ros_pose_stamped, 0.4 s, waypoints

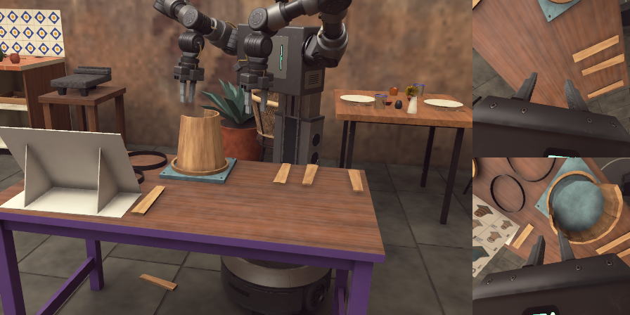R 507 -70 1045, 12 -1 -99, -99 6 -12, 26. L 451 228 1050, 0 0 -100, -99 16 0, 54. Base. Camera 1552 1202 1380, -68 -66 -33, -70 71 2
right_pose: {position: {x: 0.5074, y: -0.0704, z: 1.0445}, orientation: {x: -0.686, y: 0.726, z: -0.042, w: 0.040}}
right_gripper: {position: 0.0261}
left_pose: {position: {x: 0.4511, y: 0.2279, z: 1.0502}, orientation: {x: -0.650, y: 0.760, z: 0.000, w: 0.001}}
left_gripper: {position: 0.0544}
base: {forward: 0.0000, left: 0.0000, turn_left: 0.000}

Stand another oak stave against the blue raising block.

right_pose: {position: {x: 0.5072, y: -0.0679, z: 1.0446}, orientation: {x: -0.686, y: 0.725, z: -0.040, w: 0.036}}
left_pose: {position: {x: 0.4511, y: 0.2308, z: 1.0495}, orientation: {x: -0.650, y: 0.760, z: -0.005, w: 0.000}}
base: {forward: -0.0033, left: -0.0002, turn_left: 0.069}
